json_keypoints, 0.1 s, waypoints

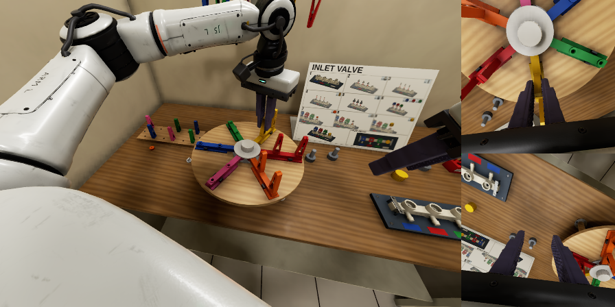R 433 -138 235, 36 10 -93, -55 83 -12, 50. L 542 133 163, 17 -4 -98, 21 98 0, 14. Base. Head 28 46. Camera 141 38 444, 61 33 -72, 47 -88 0
{"right": {"points": [389.9, -150.1, 345.9, 452.2, -166.8, 238.9, 413.9, -109.3, 230.2]}, "left": {"points": [521.0, 137.1, 281.2, 545.4, 149.6, 163.1, 538.2, 116.2, 163.1]}, "base": [0.0, 0.0, 0.000], "head": [0.489, 0.801]}

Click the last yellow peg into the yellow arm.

{"right": {"points": [390.5, -149.6, 346.1, 452.1, -167.1, 238.8, 413.6, -109.6, 230.0]}, "left": {"points": [520.3, 137.7, 283.0, 546.3, 156.1, 165.0, 536.8, 110.3, 165.0]}, "head": [0.483, 0.805]}
